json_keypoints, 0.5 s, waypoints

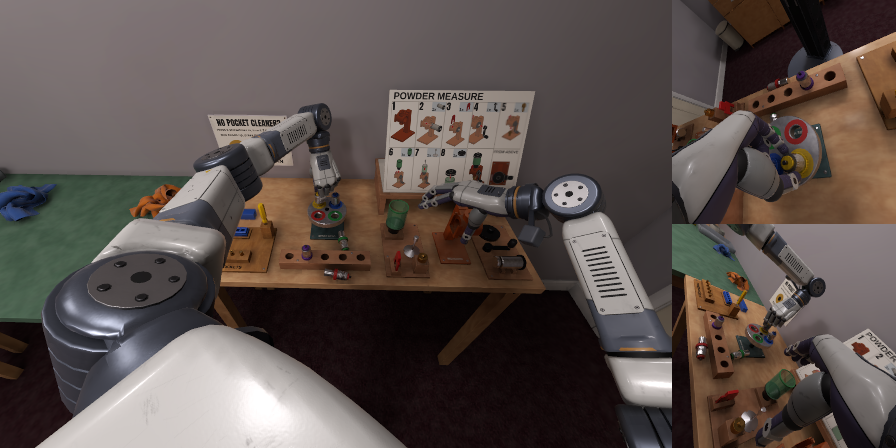R 578 148 1055, -1 34 -94, -1 94 34, 96, tips 15 -12 123, 21 106 124, 4 106 125, -13 107 122, -28 104 102. L 546 513 946, 10 18 -98, 47 86 20, 16, tips 17 -25 125, 15 -67 125, 7 -45 62, -10 -43 56, -22 -42 51. Base. Head 42 47. Camera 110 53 1484, 51 46 -73, 67 -74 0
{"right": {"points": [578.5, 107.1, 1168.2, 578.6, 93.6, 1035.6, 577.1, 202.6, 1075.2], "thumb": [15.0, -12.0, 123.1], "index": [21.1, 105.7, 124.2], "middle": [3.9, 106.3, 125.3], "ring": [-12.5, 106.7, 121.6], "little": [-28.1, 104.4, 102.2]}, "left": {"points": [535.0, 491.4, 1063.2, 554.9, 528.2, 949.3, 538.0, 497.3, 942.1], "thumb": [16.7, -25.0, 124.7], "index": [15.1, -67.0, 124.8], "middle": [6.6, -44.9, 62.4], "ring": [-10.5, -42.6, 56.1], "little": [-22.1, -41.6, 50.9]}, "base": [0.0, 0.0, 0.000], "head": [0.731, 0.816]}

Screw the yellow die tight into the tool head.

{"right": {"points": [577.8, 107.6, 1168.5, 577.9, 94.0, 1035.9, 576.5, 203.0, 1075.5]}, "left": {"points": [561.3, 494.9, 1064.1, 536.4, 529.0, 950.4, 557.2, 500.7, 943.0], "thumb": [16.8, -23.9, 124.8], "index": [15.2, -65.8, 124.8], "middle": [6.6, -43.9, 64.4], "ring": [-10.5, -41.6, 57.1], "little": [-22.1, -40.6, 51.9]}, "base": [-0.2, 0.2, 0.000], "head": [0.729, 0.816]}
